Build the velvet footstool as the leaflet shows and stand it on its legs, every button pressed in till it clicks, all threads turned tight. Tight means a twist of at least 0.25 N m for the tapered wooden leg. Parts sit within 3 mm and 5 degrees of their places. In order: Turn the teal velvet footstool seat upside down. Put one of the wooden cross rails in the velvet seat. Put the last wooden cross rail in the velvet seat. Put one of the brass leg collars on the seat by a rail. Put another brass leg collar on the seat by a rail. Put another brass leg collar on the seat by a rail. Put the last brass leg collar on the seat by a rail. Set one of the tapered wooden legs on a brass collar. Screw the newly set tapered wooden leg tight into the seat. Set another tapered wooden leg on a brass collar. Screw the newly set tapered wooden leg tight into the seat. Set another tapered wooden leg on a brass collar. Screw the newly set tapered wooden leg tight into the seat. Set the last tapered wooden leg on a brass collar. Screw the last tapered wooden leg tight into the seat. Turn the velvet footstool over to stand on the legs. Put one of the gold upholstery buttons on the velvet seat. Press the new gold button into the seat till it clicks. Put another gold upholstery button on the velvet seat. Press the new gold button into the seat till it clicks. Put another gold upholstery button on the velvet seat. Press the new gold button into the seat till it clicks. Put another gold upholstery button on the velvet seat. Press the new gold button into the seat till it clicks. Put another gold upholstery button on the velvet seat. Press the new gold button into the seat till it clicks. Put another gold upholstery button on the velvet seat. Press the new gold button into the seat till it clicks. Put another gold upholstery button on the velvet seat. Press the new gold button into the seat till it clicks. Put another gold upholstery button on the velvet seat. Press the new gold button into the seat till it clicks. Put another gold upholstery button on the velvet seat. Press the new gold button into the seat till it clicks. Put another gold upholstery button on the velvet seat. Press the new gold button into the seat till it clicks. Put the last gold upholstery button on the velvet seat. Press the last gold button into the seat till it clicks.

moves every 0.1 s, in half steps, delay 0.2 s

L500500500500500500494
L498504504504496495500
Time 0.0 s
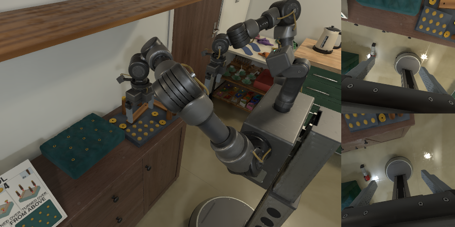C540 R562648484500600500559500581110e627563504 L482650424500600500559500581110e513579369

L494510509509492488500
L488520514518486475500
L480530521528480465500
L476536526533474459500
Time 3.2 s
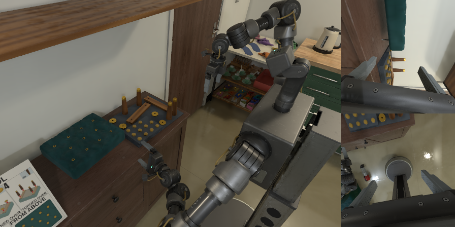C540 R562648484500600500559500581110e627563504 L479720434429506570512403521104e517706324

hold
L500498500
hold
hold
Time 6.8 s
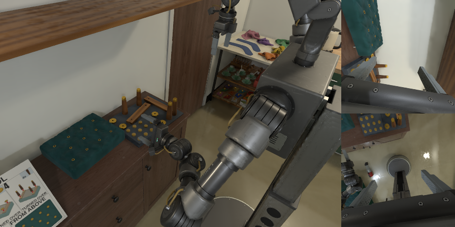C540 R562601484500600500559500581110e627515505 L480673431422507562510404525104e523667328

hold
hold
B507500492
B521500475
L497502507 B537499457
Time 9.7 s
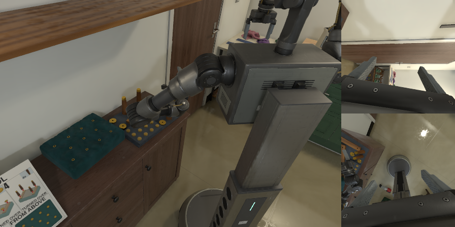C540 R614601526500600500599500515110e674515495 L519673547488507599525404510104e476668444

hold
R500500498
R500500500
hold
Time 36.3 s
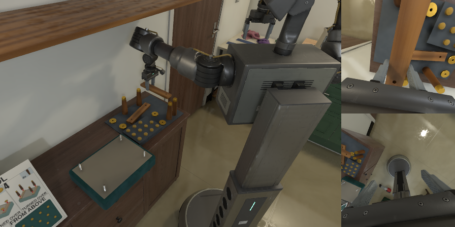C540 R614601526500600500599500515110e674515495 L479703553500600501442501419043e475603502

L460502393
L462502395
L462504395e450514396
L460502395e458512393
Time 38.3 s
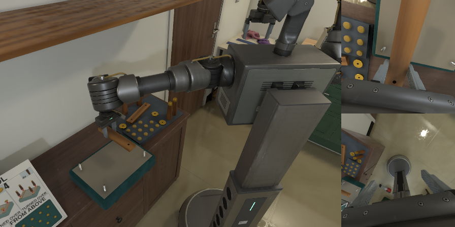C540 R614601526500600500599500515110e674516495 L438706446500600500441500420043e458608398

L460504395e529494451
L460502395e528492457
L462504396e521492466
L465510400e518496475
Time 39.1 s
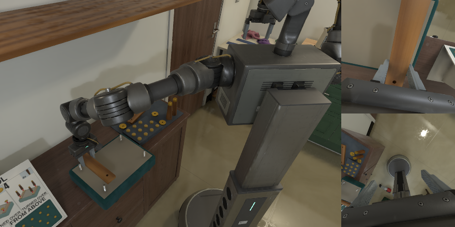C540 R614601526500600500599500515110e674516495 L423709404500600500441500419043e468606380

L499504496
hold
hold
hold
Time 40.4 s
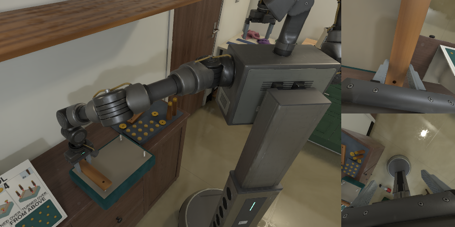C540 R614601526500600500599500515110e674516495 L420712400500600500441500419043e467608381

L502508502
L502508500
L500506500
hold
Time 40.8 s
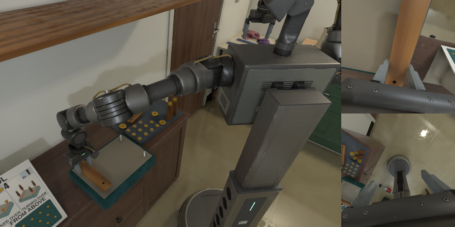C540 R613601526500600500599500515110e674516495 L420715400500600500441500420043e467609382

hold
hold
L502504500
L502510500
L500518500
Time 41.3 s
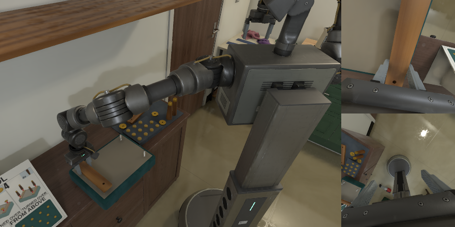C540 R613601526500600500599500515110e674516495 L420715400500600500441500419043e467609382

L500522500
L500526500
L500526500
L500522500
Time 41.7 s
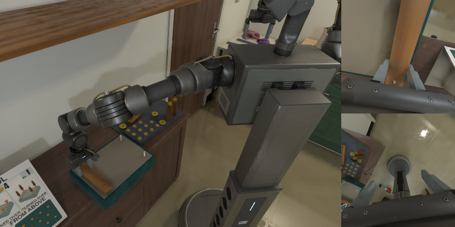C540 R614601526500600500599500515110e674516495 L420719400500600500441500419043e466611383

L500514500
L502506500
hold
hold
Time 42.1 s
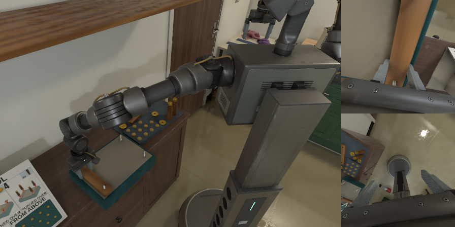C540 R613601526500600500599500515110e674516495 L420724400500600500441500419043e465614385

L500500500500500500512
hold
hold
hold
L500490500e501498496
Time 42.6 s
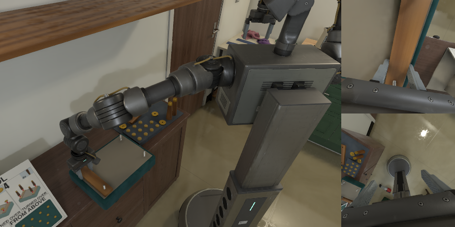C540 R614601526500600500599500515110e674516495 L420724400500600500441500419052e466615385

L502472500e502486490
L505466505500498500500e506482487
L507470517500494500500e501484494
L514480542500484500500e502494498
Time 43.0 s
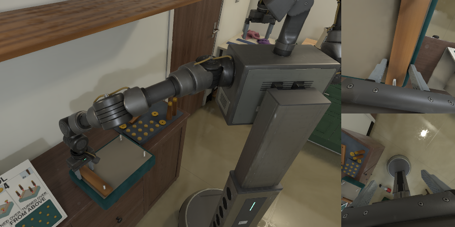C540 R613601526500600500599500515110e674516495 L420722400500600500441500419055e466613384

L523484569500472500500e498506502
L528486591500464500500e494512511
L531488598500460498500e487516522
L534488602500460498500e482516531
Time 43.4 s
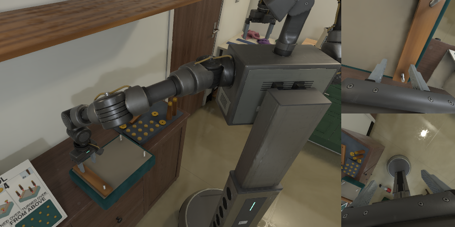C540 R614601526500600500599500515110e674516495 L423717408500600500450500413055e466612383

L534490602500460500500e479518537
L534490604500458500500
L534490604500458500500
L532488602500460500500
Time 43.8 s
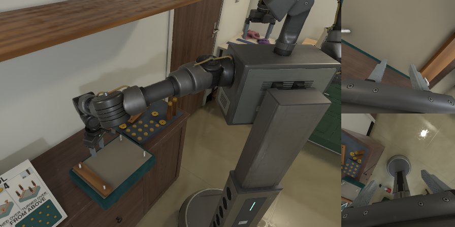C540 R614601526500600500599500515110e674515495 L429714429500600500476500403055e463615388

L534488602500460500500e464480572
L534490602500458500500e462466585
L533494600500458498500e464458594
L534500602502458500500e467462602
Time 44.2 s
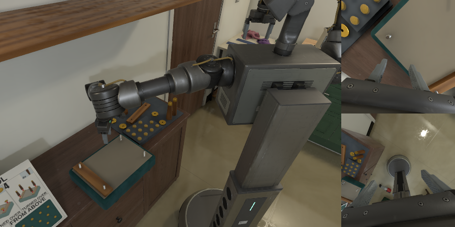C540 R613601526500600500599500515110e674516495 L436712450499600500505500400055e457614401

L536510602502460500500e476476607
L536518604502460500500e482490612
L532524602500458498500e493502614
L534528602500458498500e499510613
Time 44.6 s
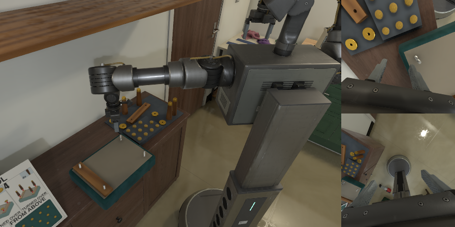C540 R614601526500600500599500515110e674516495 L443713470500600500533500406055e451607422

L534528602500460500500e506518606
L534526604502458502500e512518603
L534526602502458500500
L534524602500460500500
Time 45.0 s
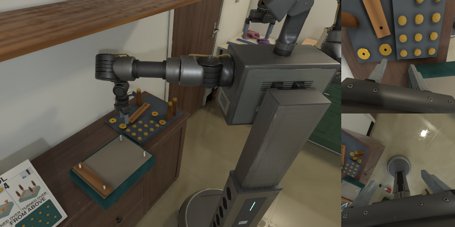C540 R613601526500600500599500515110e674516495 L450718492500600500559499419055e450609445

L534526602500460500500
L530532595500462500500
L527540585500466502500
L520544564500474502500
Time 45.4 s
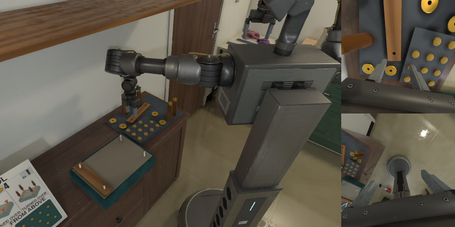C540 R614601526500600500599500515110e674515495 L457724513501600500579499439055e455614466

L511546535500486500500
L504534512502494500500
L500516502
hold
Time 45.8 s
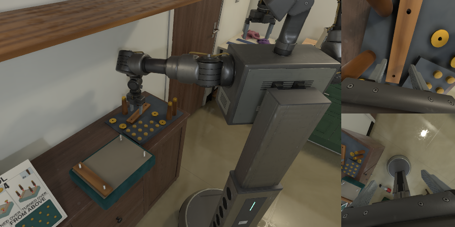C540 R614601527500600500599500515110e674515495 L461732526500600499589499455055e462622480

hold
hold
hold
hold
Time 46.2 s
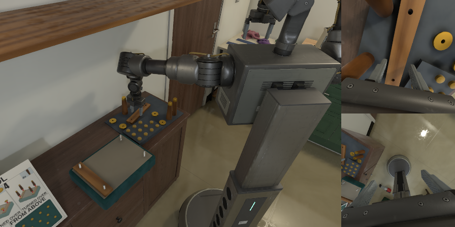C540 R613601526500600500599500515110e674515495 L461735526500600500590500456055e462623480

L500512498
L498522498e508510513
L498530498
L496526503
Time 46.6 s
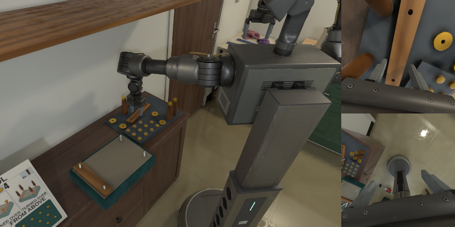C540 R614601526500600500599500515110e674515495 L461735526500600500590500456055e463624480

L500518500
hold
hold
L500498498500500500460
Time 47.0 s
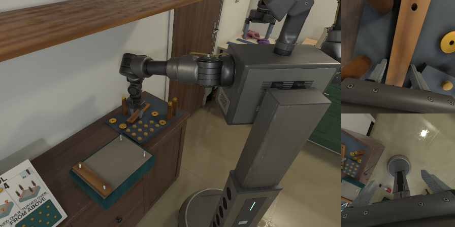C540 R614601526500600500599500515110e674516495 L460741526500600500590500456055e465627483

L500498500500500500460
L500500500500500500460
L500500500500500500490
L500500500500500500490
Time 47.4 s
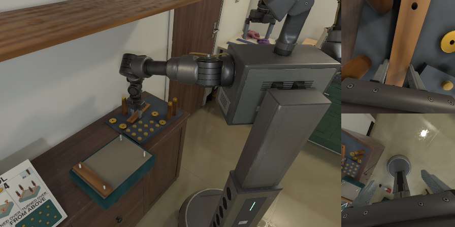C540 R614601526500600500599500515110e674516495 L460741526500600500590500456044e464627482

L500500500500500500490
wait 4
L500480500
L500458500
L500426500
L502402500
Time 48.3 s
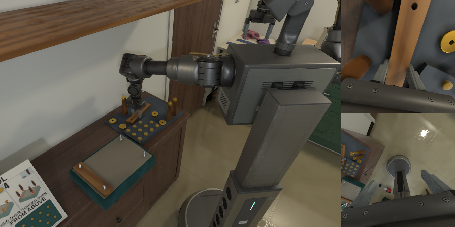C540 R614601526500600500599500515110e674516495 L460739526500600500590500456043e464626482

L500386500
L502388498e478436473
L504404483498492500500
L506424463498482500500
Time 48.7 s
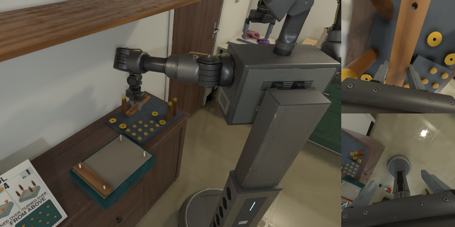C540 R613601526500600500599500515110e674516495 L460721526500600501590500456043e459615476

L508456432500468500500
L512484405500458498500
L514502389500452498500
L515506386500450500500
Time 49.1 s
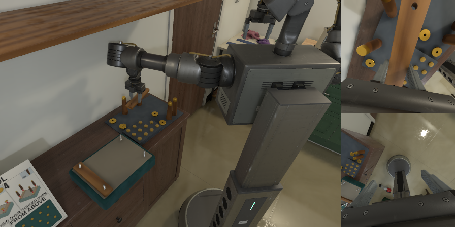C540 R614601527500600500599500515110e674516495 L461705519500600500594501467043e454607466

L515508386500448500500
L518506388500448498500
L516506388500450498500
L516506388500450500500
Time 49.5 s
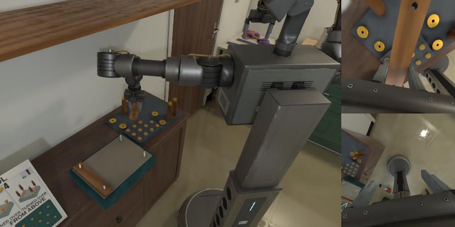C540 R613601526500600500599500515110e674516495 L464707496499600501600501502043e450608445

L516508388500450500500
L515508386500448500500e517490398
L515508386500448498500e523490395
L518506388500450498500e529488395
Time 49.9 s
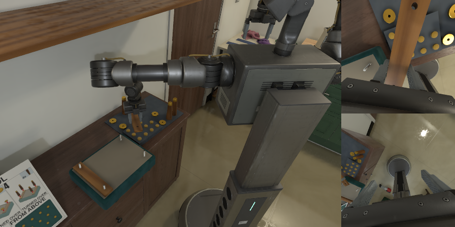C540 R614601526500600500599500515110e674516495 L467708474500600501593500537043e450606425

Re500498500 L516508390500452500500e533488398
L515508397500454500500e536486404
L510510422500464500500e532488428
L506510446498476500500e524494458
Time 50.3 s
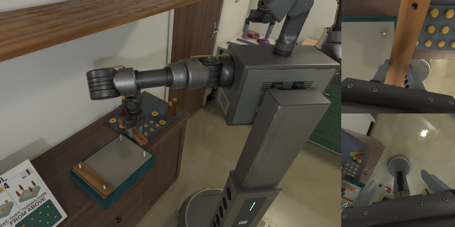C540 R613601526500600500599500515110e674516494 L470710450500600500574500567043e455604403

L503506477500488500500
L501502494
hold
hold
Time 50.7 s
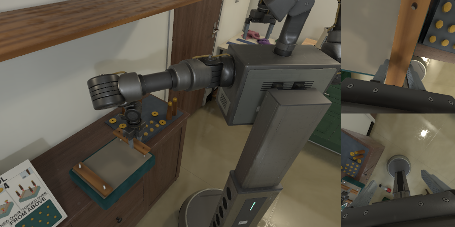C540 R614601526500600500599500515110e674516494 L472712438500600500559500580043e460602393

hold
hold
L500500502
L503502506
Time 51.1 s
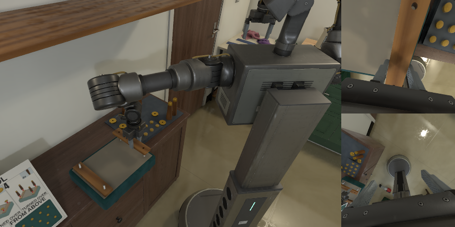C540 R614601526500600500599500515110e674516494 L472712438500600500559500580043e460602392

L507502507
L507504505
L502508502
L500510500
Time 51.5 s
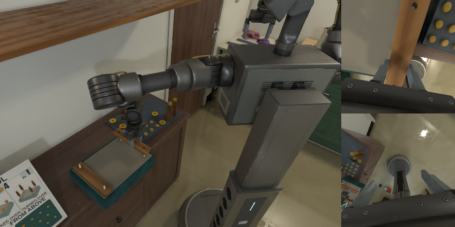C540 R613601526500600500599500515110e674516494 L472712439500600500559500580043e460602393

L500508500
L500508500
L500508500
L500506500
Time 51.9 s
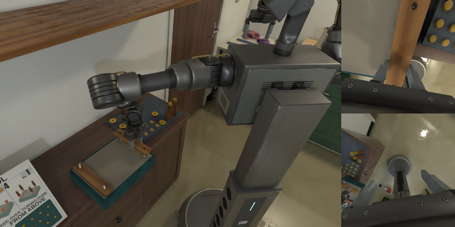C540 R614601526500600500599500515110e674516494 L473714439500600500559500580043e459603395

hold
hold
hold
L502504500
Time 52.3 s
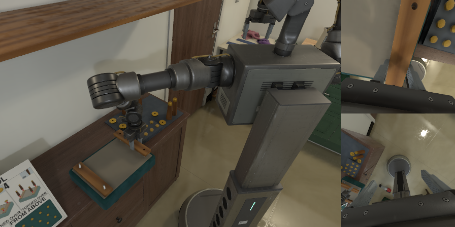C540 R614601526500600500599500515110e674516494 L473715439500600500559500580043e459603396

L502510500
L500518500
L500524500
L500526500e489500532
L500526500e485498535
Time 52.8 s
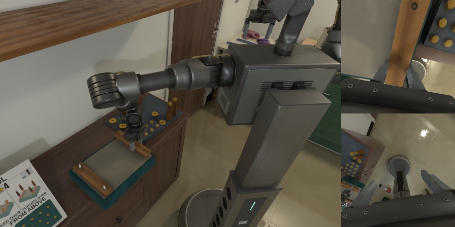C540 R614601526500600500599500515110e674516494 L473718439500600500560500580043e458604397

L500520500e486496530
L500514500
L502506500
hold
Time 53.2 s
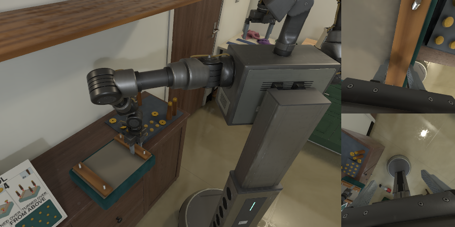C540 R613601526500600500599500515110e674516494 L473723439500600500559500580043e455604403

hold
hold
L500500500500500500512
hold
hold
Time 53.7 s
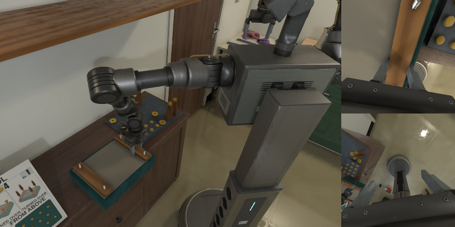C540 R614601526500600500599500515110e674516494 L473724439500600500560500580043e455604405

hold
L500498500
L499484504e499490496
L494468513500502500500e501482496
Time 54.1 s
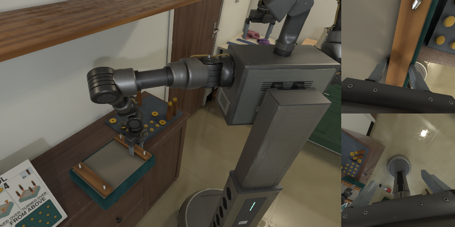C540 R614601526500600500599500515110e674516494 L473724439500600500560500580055e455604405

L483456535498510500500
L471454563500516500500
L459462587500520500500
L452474596498522500500
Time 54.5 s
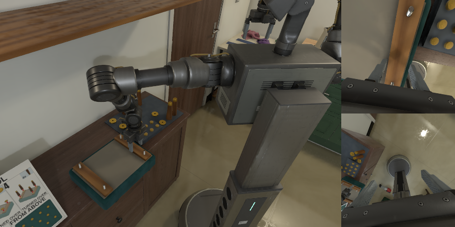C540 R614601526500600500599500515110e674515495 L471718442500600500562500579055e455602404

L451492602498524500500
L451510602500524500500
L452530600500524500500
L454544596500524500500
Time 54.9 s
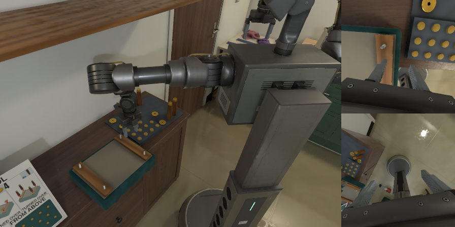C540 R614601526500600500599500515110e674515495 L462713461500600500573500568055e452604415

L455554594500522502500
L457558589500520502500
L459562587502520502500
L461564579502520500500
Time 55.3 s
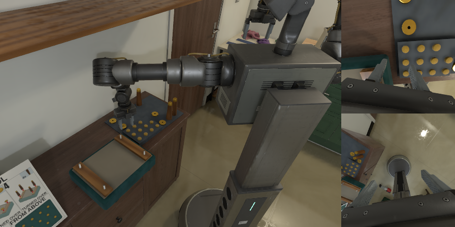C540 R614601526500600500599500515110e674515495 L452721481500600499583500555055e449610436

L469554561500516500500e518536582
L478538542500510502500e515526560
L489518520
hold
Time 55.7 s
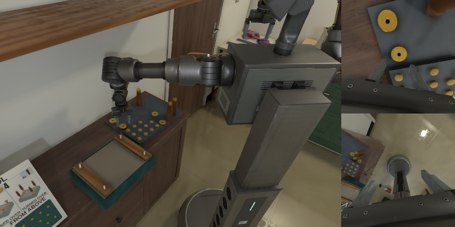C540 R613601526500600500599500515110e674515495 L445734497501600500590499544055e452618456

hold
hold
L500500500
L500506500
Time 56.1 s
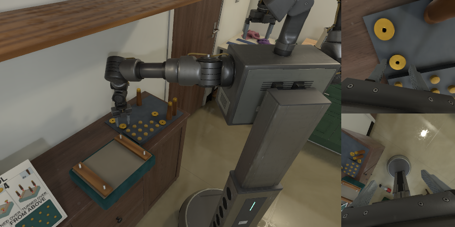C540 R614601526500600500599500515110e674516494 L443736499500600500591500542055e453620459

L500514500
L498518500
L498520500
L500518498
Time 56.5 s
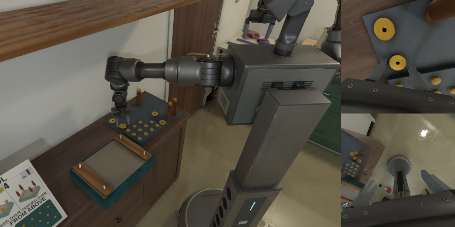C540 R614601526500600500599500515110e674516494 L443737499500600500591500542055e454621460

hold
hold
hold
L500498500500500500460
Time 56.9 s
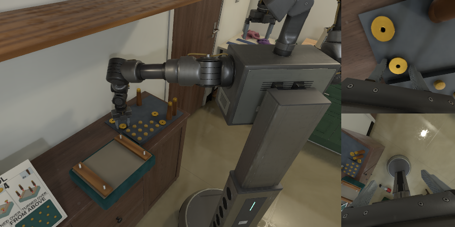C540 R613601526500600500599500515110e674516494 L443741499500600500591500542055e455623461

L500498500500500500460
L500500500500500500460
L500500500500500500460
L500500500500500500490
L500500500500500500490
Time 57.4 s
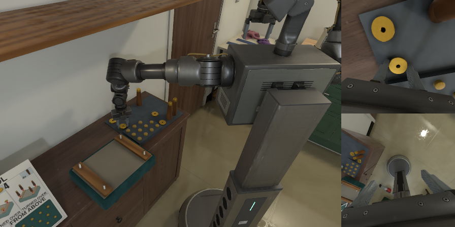C540 R614601526500600500599500515110e674516494 L443740499500600500591500542043e455623461

L500500500500500500490
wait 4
L500482498500502500500
L497462494500504500500
L485442480500516500500
L472438460500530500500
L455446432500548500500
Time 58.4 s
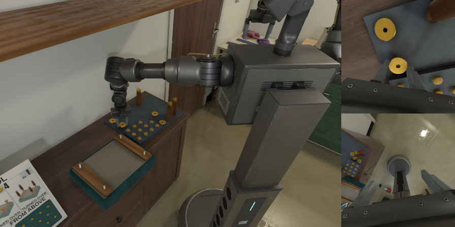C540 R613601526500600500599500515110e674516494 L442736499500600500592500540043e454620459

L448460413500560500500
L445468403500566500500
L447472401500566500500
L450472398500566500500
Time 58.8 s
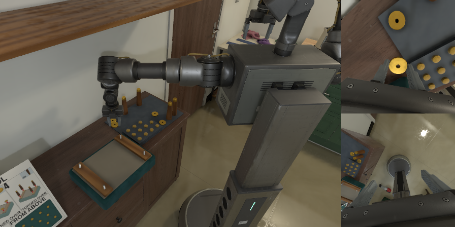C540 R614601526500600500599500515110e674516494 L433725484500600500600500506043e450613445

L454470398500566500500
L458468395498566500500
L462470393498566500500
L468472394500566500500e513484425
